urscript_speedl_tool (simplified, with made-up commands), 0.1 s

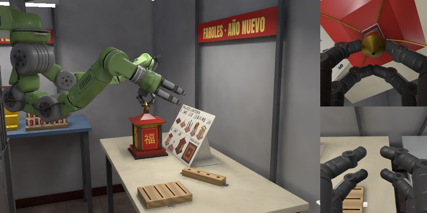R 58 141 1038, 81 50 30, 35 0 -94, 18, tips 18 -17 147, 18 17 146, -18 17 146, -18 -17 147. L -83 282 1769, 0 100 0, -98 0 22, 25, tips 19 20 145, 18 -21 145, -18 -5 140, -18 5 140. Base. Camera 576, 0 17 99, 100 2 0

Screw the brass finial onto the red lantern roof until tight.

right: speedl(in_tool([0.000, 0.000, 0.000, 0.00, 0.00, 0.00]), a=5)
right: rq_move(219)
right: set_thumb([0.000, 0.000, 0.000])
right: set_index([0.000, 0.000, 0.000])
right: set_middle([0.000, 0.000, 0.000])
right: set_ring([0.000, 0.000, 0.000])
left: speedl(in_tool([0.003, -0.038, 0.001, 0.00, 0.01, 2.03]), a=5)
left: rq_move(234)
left: set_thumb([0.000, 0.000, 0.000])
left: set_index([0.000, 0.000, 0.000])
left: set_middle([0.000, 0.000, 0.000])
left: set_ring([0.000, 0.000, 0.000])
set_base([0.000, 0.000, 0.00])
